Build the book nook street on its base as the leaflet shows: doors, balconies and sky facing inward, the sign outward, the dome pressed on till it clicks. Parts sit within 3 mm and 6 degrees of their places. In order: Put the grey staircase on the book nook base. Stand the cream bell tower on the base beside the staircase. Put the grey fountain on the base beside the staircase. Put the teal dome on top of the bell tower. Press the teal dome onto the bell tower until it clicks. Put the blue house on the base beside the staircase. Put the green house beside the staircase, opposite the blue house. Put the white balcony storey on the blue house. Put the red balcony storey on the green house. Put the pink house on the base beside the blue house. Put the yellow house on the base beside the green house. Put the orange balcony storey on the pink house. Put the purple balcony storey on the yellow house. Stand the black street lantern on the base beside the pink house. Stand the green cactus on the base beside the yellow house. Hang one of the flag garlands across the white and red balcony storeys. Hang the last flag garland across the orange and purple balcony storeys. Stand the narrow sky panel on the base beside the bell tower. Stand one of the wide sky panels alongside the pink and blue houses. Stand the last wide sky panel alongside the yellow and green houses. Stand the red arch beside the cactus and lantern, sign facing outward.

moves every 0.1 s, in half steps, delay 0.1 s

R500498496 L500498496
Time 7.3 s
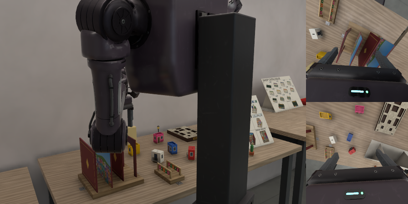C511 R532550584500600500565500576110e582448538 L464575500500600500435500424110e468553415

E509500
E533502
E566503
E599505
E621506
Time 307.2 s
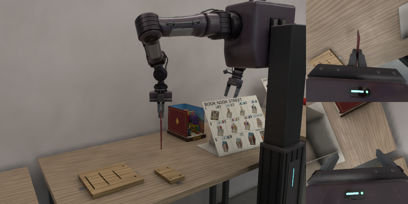C511 R628574667470595494480500598110e708472642 L511579564500600499600500491004e496476497

L576498575501540498500
L576498575500538500500
L574500574500538500500
L576500575500538500500
L576498575500538500500e522504620
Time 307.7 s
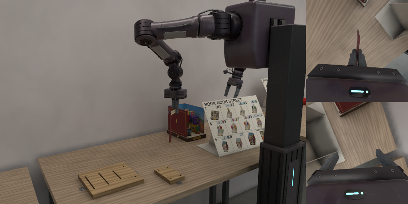C511 R628574667470595494480500598110e708473641 L531579585500600499589500455004e492477528

L576498575501538498500e532502614
L576498578503536499500
L576498578503534499500
L576500578500532500500
L577504576500530500500
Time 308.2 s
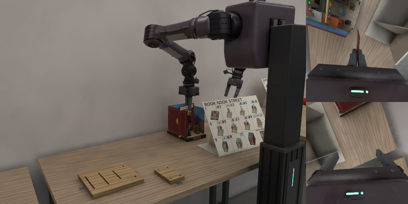C511 R628574667470595494480500598110e708473641 L552579607500600500568500427004e502479558

L574506574503526499500
L566510567501520498500
L549518550500514500500
L533526530502510501500
L515526514503506499500
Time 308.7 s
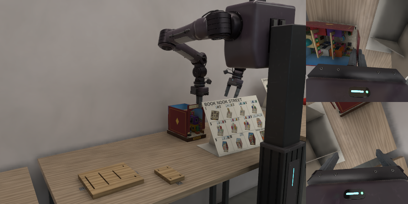C511 R628575667470595494480500598110e708473641 L570583626500600499553499415004e520482579

L502522501
L499512497
hold
hold
hold
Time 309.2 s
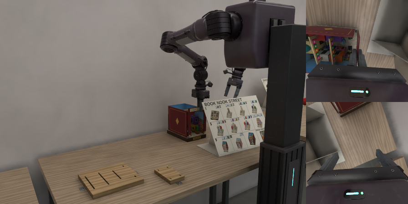C511 R628574667470595494480500598110e708473641 L571587627500600500551500414004e522485581

hold
L498498496
L495498492
hold
hold
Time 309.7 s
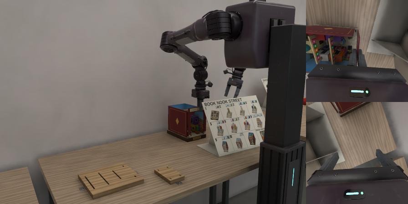C511 R628574667470595494480500598110e708473641 L570587626500600500551500414004e522485581

hold
hold
L496498507
L492500514
L492504509
L497508501
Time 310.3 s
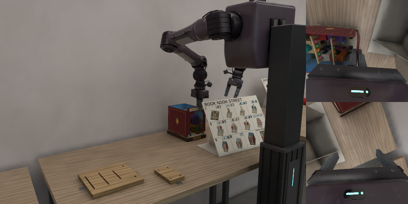C511 R628574667470595494480500598110e708473641 L569587629500600500551500414004e523485581

L499506497
hold
hold
hold
L499498497500498500500
L499502497
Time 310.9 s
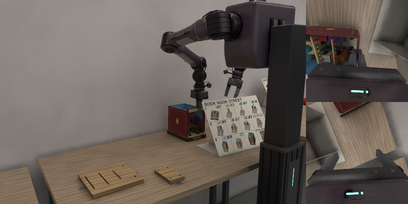C511 R628574667470595494480500598110e708473641 L569588629500600500551500414004e523485581

L500508496
L500510496
L499510497
L499512497
L499510497
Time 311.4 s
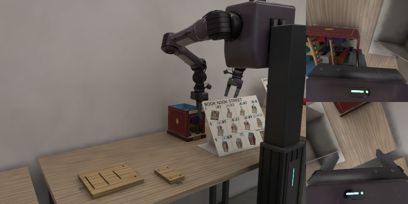C511 R628574667470595494480500598110e708473641 L569591629500600500552500415004e524487581

L499506497
hold
hold
L499502497502500501510
hold
hold
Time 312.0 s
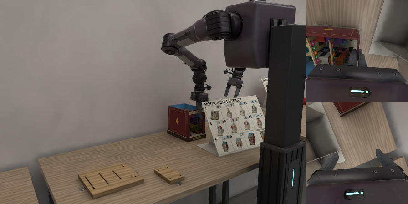C511 R628574667470595494480500598110e708473641 L569592629500600500552500414005e524487581

hold
L499498497500500500500
hold
L499490497
L500480496
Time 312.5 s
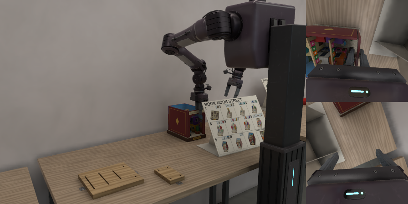C511 R628574667470595494480500598110e708473641 L569592629500600500552500414014e524488582

L500466496
L499452497
L498432496500500500540
L498412492500500500540
L495404485500500500540e484432495
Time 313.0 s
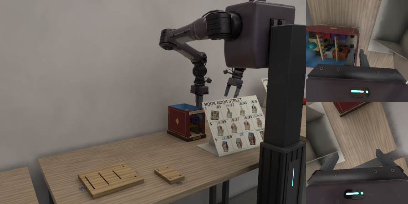C511 R628575667470595494480500598110e708473641 L569579628500600500552500414014e521482581

L490406478500500500540e485406490
L485416467500500500540e486410482
L479430454498500499540e481422469
L474450439e472446459
L468468426e462470451
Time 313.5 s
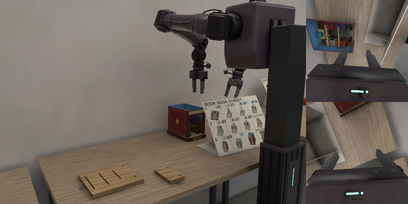C511 R628575667470595494480500598110e708474641 L566556620500600501552500414054e516460575

L461490415e456488442
L459508411e453502435
L465526419
L474540439
L486544463499500502500
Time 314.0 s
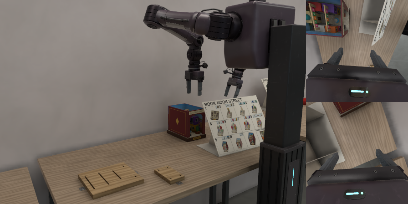C511 R628574667470595494480500598110e708473641 L556558599501600500552500415080e503457559

L493536481e494530499
L497522493e494526499
Le499510502
L500502496
hold
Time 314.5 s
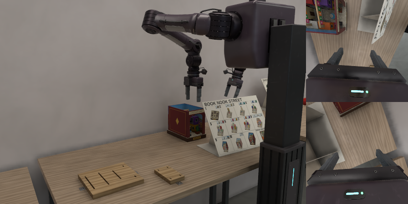C511 R628574667470595494480500598110e708473641 L555565596500600500552500415080e501463557

hold
L499498497
hold
hold
hold
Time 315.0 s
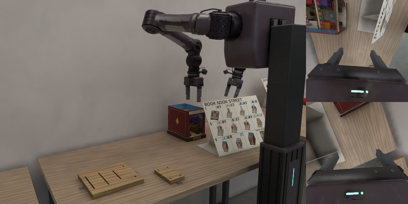C511 R628575667470595494480500598110e708473641 L555565596500600500552500415080e501463557

hold
hold
hold
hold
hold
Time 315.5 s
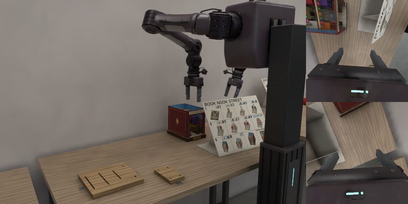C511 R628574667470595494480500598110e708473641 L555565596500600500552500415080e501463557

done
